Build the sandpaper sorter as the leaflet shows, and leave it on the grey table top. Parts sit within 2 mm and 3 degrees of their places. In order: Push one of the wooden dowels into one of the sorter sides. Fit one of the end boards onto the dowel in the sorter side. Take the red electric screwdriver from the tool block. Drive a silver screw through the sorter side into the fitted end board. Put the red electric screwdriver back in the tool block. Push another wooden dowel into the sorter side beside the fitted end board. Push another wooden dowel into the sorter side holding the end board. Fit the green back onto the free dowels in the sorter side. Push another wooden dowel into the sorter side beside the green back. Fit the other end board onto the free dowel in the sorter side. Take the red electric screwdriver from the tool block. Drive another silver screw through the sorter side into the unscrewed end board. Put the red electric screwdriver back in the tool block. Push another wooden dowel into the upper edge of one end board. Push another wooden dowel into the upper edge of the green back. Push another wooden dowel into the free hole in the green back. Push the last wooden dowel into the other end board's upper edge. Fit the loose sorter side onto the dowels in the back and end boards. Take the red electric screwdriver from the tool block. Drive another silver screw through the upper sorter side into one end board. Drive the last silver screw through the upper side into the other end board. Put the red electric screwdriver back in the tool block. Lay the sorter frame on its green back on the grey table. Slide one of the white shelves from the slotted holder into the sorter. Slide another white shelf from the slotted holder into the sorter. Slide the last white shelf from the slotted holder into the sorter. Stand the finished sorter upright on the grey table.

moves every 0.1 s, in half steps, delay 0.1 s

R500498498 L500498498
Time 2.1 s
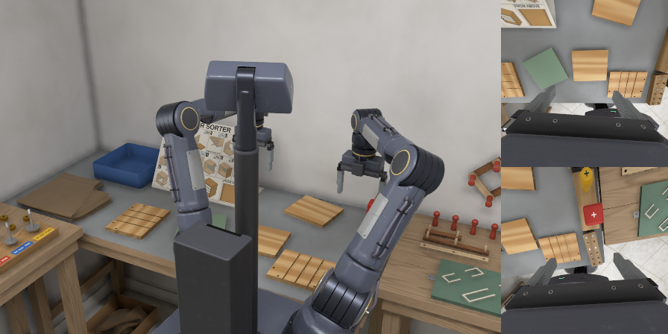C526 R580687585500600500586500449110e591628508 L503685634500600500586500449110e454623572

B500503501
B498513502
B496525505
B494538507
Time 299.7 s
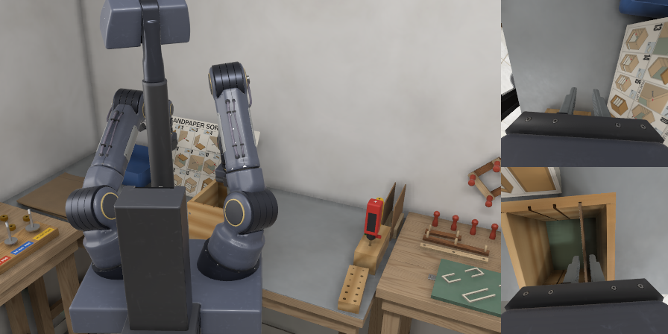C526 R489716639506599513591500459018e489598579 L423715687500600499542501591030e414628614

R587472507
R615480510
R629486509500502500500
R629488509e561506509
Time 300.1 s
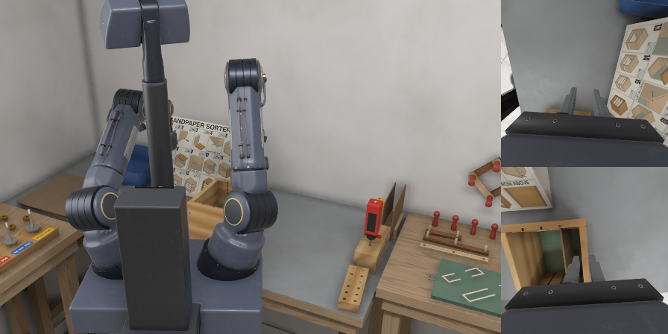C526 R509710641506599513591500458018e503596579 L423715687500600499542501591030e414628614

R631490509e557512513
R629492511
R631494511
R629496511
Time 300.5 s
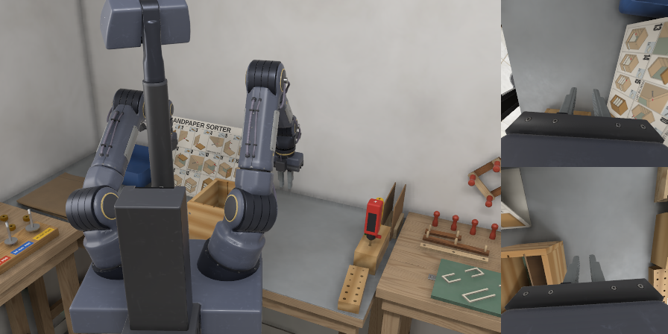C526 R538709644506599513591500458018e516599581 L423715687500600499542501591030e414628614

R629498509500502500500
R629498509
R627498511
R631498511
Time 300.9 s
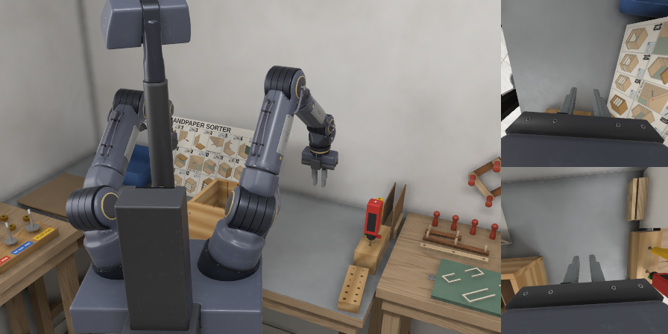C526 R566708646506599513590500457018e528606587 L423715687500600499542501591030e414628614

R629502509
R627504509500502498500
R627504511
R623506512
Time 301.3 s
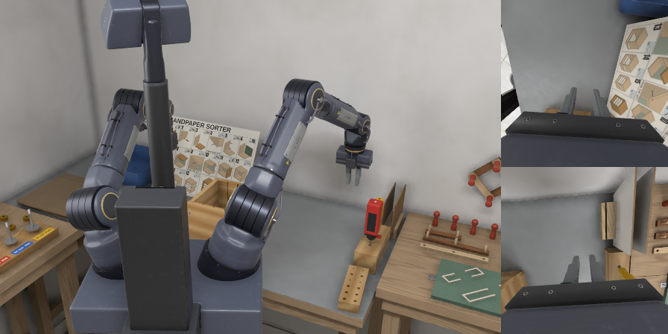C526 R594709649506599512590500456018e542619593 L423715687500600500542501591030e414628614

R621514510
R605520509
R569528504
R526530502
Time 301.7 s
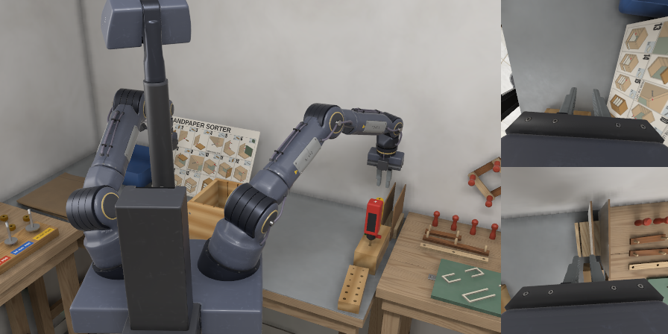C526 R619714651506599512590500456018e556639597 L423715687500600500542501591030e414628614

R506518501
R500504500
hold
hold
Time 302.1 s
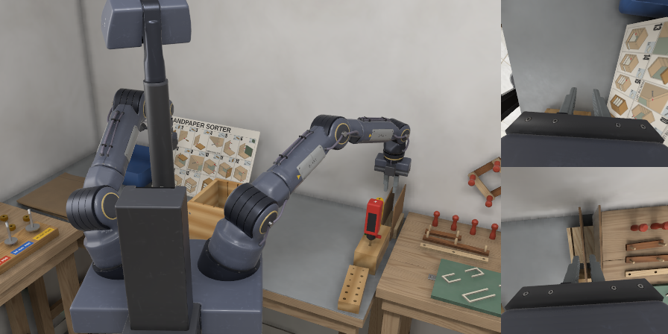C526 R621717652506599512590500456018e557641597 L423715687500600499542501591030e414628614

hold
hold
R496496498
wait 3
R498530496
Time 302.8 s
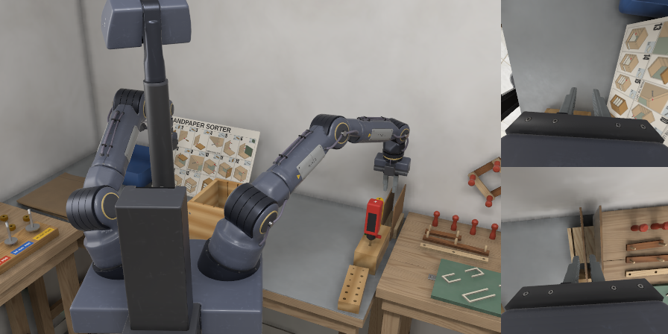C526 R621717652506599512590500456018e557641597 L423715687500600499542501591030e414628614

R498562496500500502500
R498580496
R500574498
R498560496
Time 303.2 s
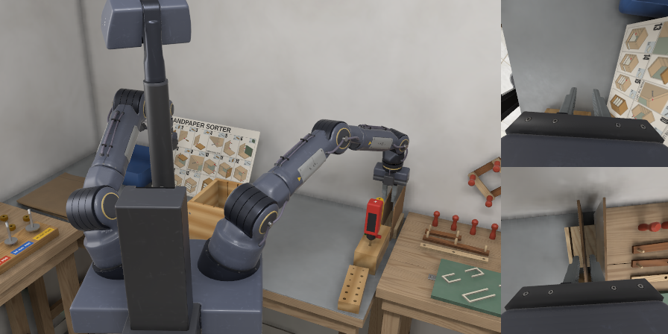C526 R621732651505599512590501456018e559648599 L423715687500600499542501591030e414628614

R498538498502500500481e499526510
R496516498e497514508
hold
hold
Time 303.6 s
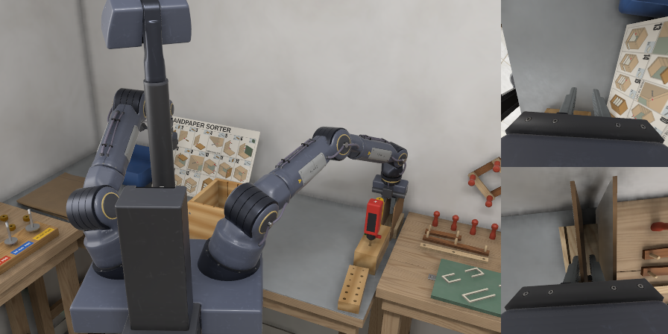C526 R621738651505599513590501456006e559651600 L423715687500600499542501591030e414628614

hold
hold
R498490498
R498464498
R498434498
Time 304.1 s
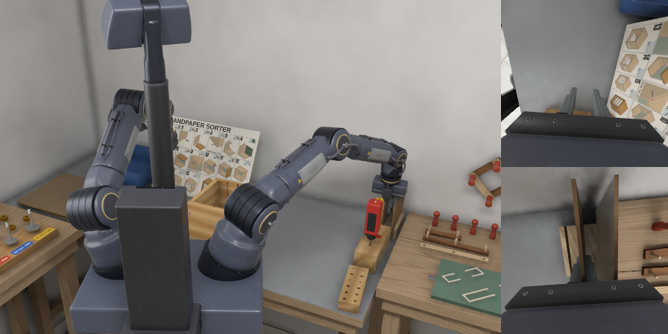C526 R621737651505599513590501456003e558649600 L423715687500600499542501591030e414628614

R490410497
R478400496
R451398496
R427406494
